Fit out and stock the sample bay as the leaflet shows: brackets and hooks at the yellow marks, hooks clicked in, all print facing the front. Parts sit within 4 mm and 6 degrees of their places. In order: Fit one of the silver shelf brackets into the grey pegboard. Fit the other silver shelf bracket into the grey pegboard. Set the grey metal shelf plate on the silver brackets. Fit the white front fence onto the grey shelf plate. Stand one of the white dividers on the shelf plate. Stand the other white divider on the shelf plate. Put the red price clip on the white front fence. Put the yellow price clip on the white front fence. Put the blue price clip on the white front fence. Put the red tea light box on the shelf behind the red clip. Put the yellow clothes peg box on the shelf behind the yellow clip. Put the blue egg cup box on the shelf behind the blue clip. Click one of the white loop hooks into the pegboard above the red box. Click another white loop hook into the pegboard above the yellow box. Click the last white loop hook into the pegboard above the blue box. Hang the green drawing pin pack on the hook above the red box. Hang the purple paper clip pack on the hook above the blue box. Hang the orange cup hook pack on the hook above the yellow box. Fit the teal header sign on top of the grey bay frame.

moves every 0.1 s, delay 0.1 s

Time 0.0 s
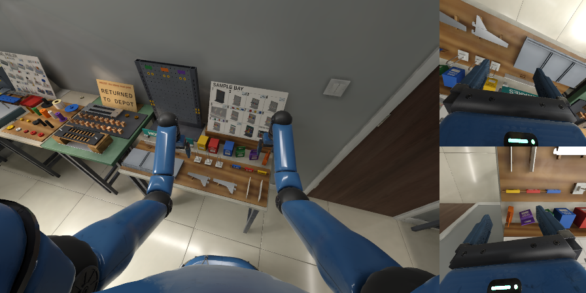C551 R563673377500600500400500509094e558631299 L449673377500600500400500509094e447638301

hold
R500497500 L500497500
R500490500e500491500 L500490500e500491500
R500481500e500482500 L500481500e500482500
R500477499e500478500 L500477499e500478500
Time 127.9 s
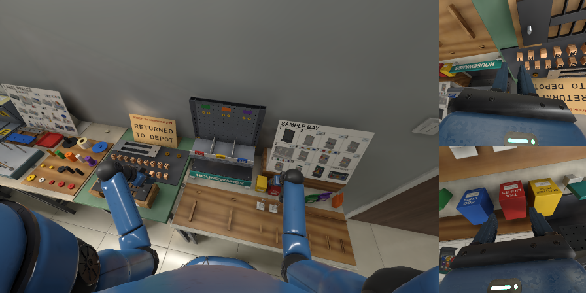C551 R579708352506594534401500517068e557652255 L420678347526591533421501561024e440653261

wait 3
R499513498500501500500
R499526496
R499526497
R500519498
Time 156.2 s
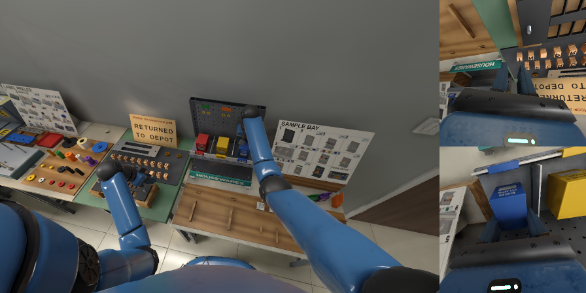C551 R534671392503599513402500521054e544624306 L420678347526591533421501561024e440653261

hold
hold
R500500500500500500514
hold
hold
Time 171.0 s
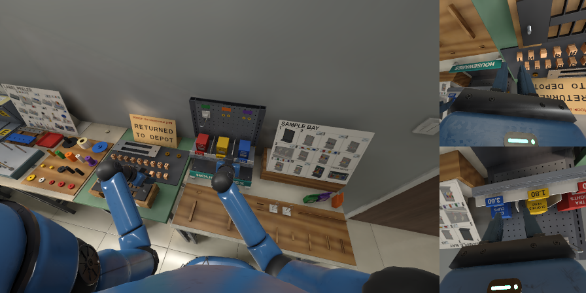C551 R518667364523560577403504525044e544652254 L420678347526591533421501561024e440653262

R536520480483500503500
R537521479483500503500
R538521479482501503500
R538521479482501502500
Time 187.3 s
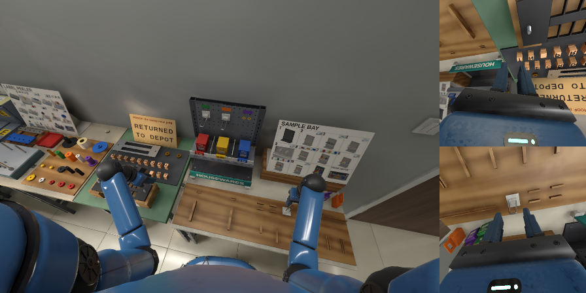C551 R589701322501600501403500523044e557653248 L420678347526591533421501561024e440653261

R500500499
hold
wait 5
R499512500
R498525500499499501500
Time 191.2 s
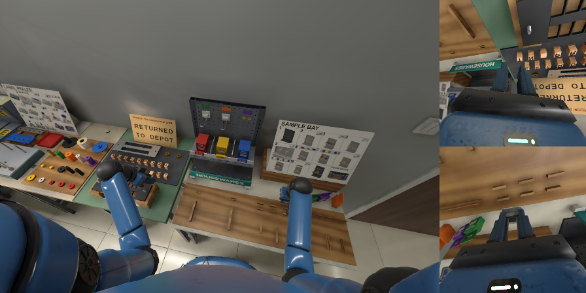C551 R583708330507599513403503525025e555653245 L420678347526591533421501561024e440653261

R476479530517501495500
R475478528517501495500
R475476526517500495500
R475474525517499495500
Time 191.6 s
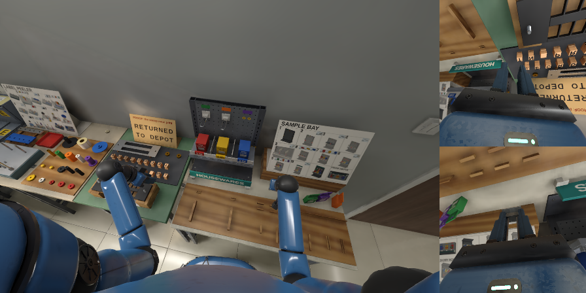C551 R571698345516590539404505529025e554653242 L420678347526591533421501561024e440653261

R476471524516499494500
R478470522516499493500
R479469522516499493500
R480468521516499493500
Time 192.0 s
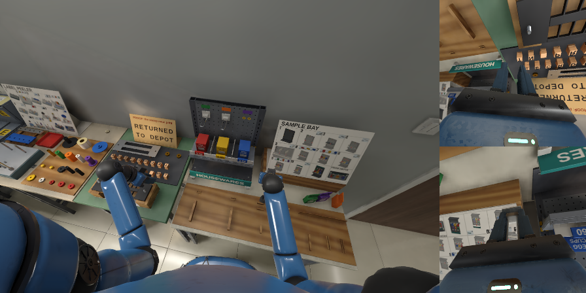C551 R561686355524576560405507529025e554653241 L420678347526591533421501561024e440653261

R481467522516499494500
R482467523517499494500
R483467524517499494500
R483467524517499495500
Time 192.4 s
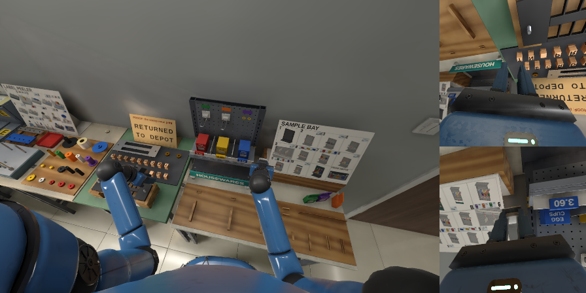C551 R553671365530556577405510530025e553653244 L420678347526591533421501561024e440653261

R483466526517499497500
R482467528517498498500
R481467529517497498500
R480467530517497499500
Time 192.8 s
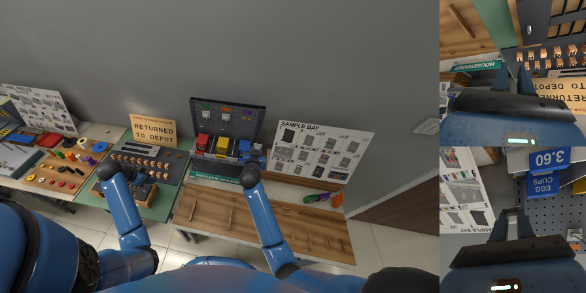C551 R545657377532533589405508531025e550653250 L420678347526591533421501561024e440653261

R479467530517496500500
R478469529515494500500
R482477521511495500500
R488485513507497500500
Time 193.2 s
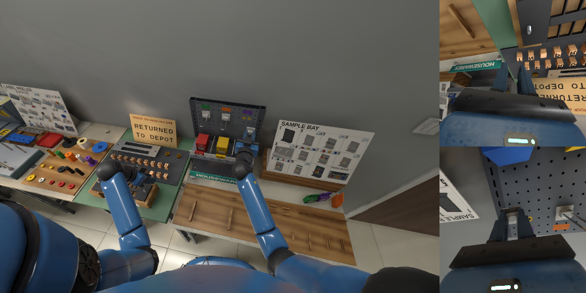C551 R536642391526509596403502526025e547651260 L420678347526591533421501561024e440653261

R493491508504498500500
R496494505503498500500
R498497502
R498498501501499500500
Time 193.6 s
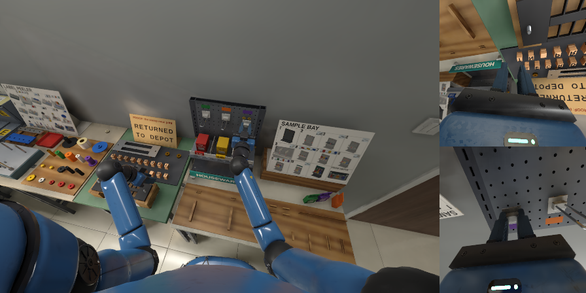C551 R532638395522501597403500522025e545650264 L420678347526591533421501561024e440653261

hold
R500499501
hold
R500499500
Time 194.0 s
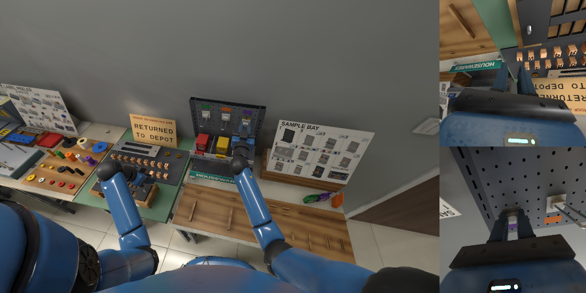C551 R532637396522501598402500522025e545650264 L420678347526591533421501561024e440653261

hold
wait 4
R500500501501500500500
R501501503
R502501504501500499500
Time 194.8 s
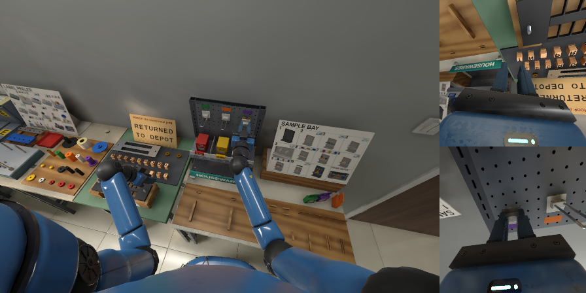C551 R532637396522500598402500522025e545650264 L420678347526591533421501561024e440653261

R501501505501500500500
R501500505501500500500
R502499505
R502499505
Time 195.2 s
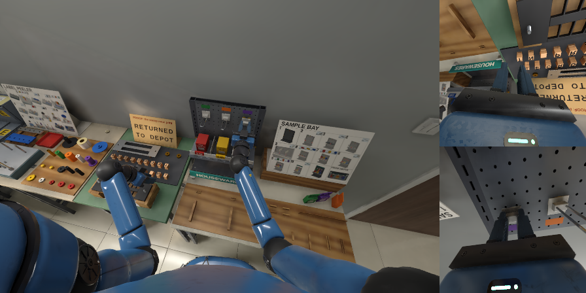C551 R532638398522499598402500522025e545649266 L420678347526591533421501561024e440653261

R501499506
R501500506
R501500505
hold
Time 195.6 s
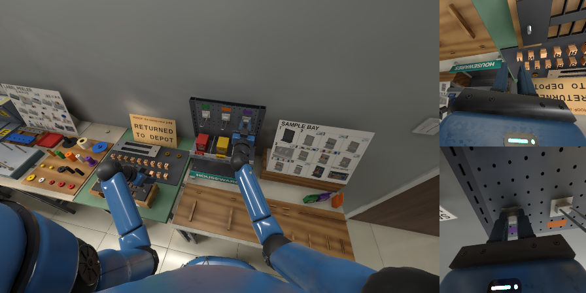C551 R533637400522498598402500522025e545649268 L420678347526591533421501561024e440653261

hold
hold
hold
R500500500
R500500499
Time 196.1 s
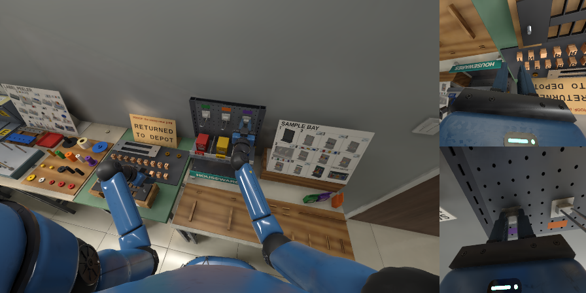C551 R533637401522499598402500522025e545648269 L420678347526591533421501561024e440653262

R500500498
R499500497
hold
hold
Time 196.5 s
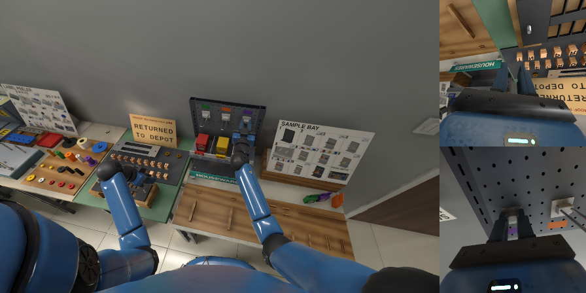C551 R533637401522499598402500522025e545649268 L420678347526591533421501561024e440653261

hold
R500499499500500500500
hold
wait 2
R500499499500500500519
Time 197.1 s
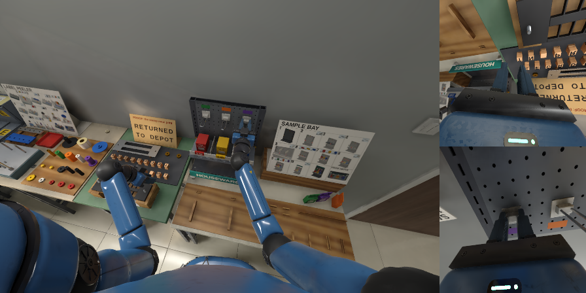C551 R533637401522499598402500522025e545648268 L420678347526591533421501561024e440653261

hold
hold
hold
hold
hold
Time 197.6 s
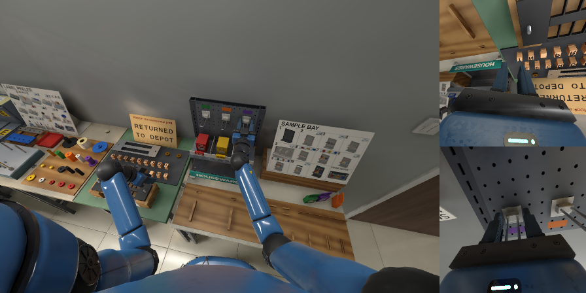C551 R533637401522499598402500522044e545649268 L420678347526591533421501561024e440653262

R500500500
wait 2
R497500486501500500522
R494500473
R493500466
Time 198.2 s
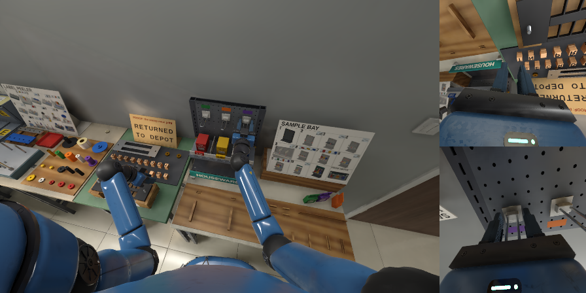C551 R533637400522499598402500522044e545649266 L420678347526591533421501561024e440653261

R493499464
R493500464
R495501465
R502506466501500499500
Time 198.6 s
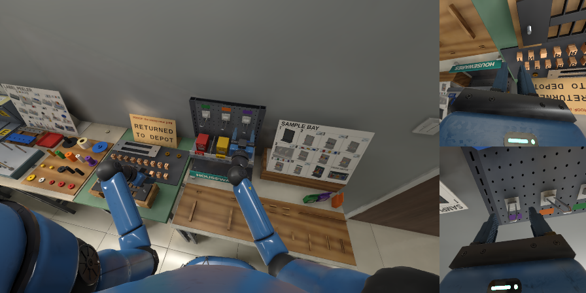C551 R529637383522499598402500522066e548652254 L420678347526591533421501561024e440653262

R512513469502499498500
R524522476502497496500
R534529484502495496500
R537534488501494496500
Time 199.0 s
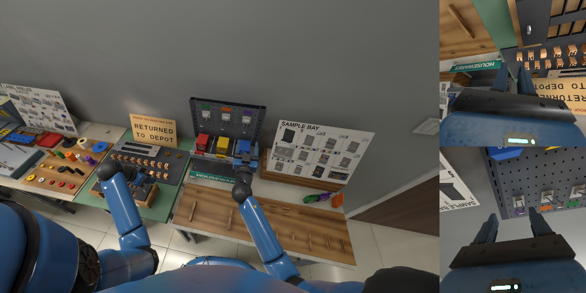C551 R534643370519496598402503520066e554653239 L420678347526591533421501561024e440653261

R535535489499494497500
R534534489496494497500
R532531490495494498500
R525524492496496499500
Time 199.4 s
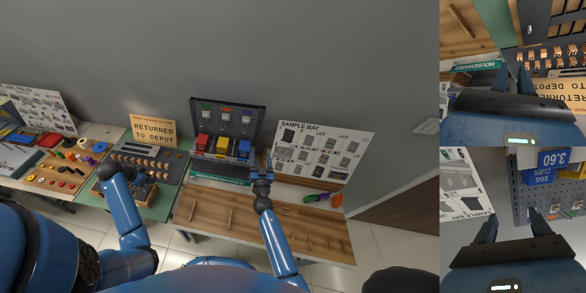C551 R549658365510497599401508510066e555653227 L420678347526591533421501561024e440653261

R518516495497498500500
R514511497497499500500
R509508498498499500500
hold
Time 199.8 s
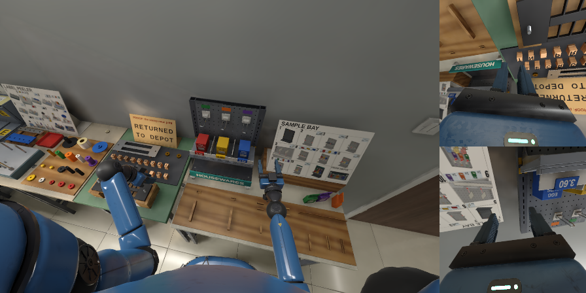C551 R558666362505503600401509505066e553652225 L420678347526591533421501561024e440653262

R501501500500500500500
hold
hold
R504503499500502500500
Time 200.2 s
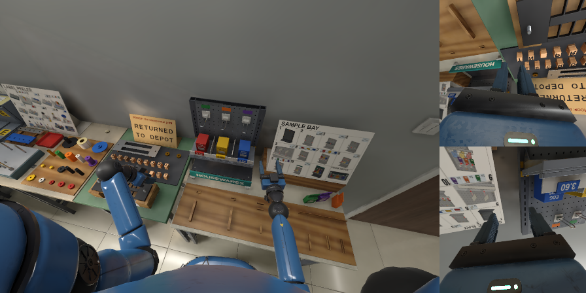C551 R559667362505504600401509504066e553652224 L420678347526591533421501561024e440653261

R508507498499504500500
R512511496498505500500
R516515495497507500500
R519518495495508500500
